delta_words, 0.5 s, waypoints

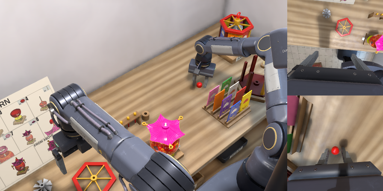R 248 1146 1175, 0 100 0, -94 0 34, 40. L -177 819 554, 0 100 0, 77 0 64, 110. Base. Camera 1160, -1 72 69, 100 1 0

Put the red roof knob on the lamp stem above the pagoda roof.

R near 1 tipaway 0 close 26 L right 0 B500500500
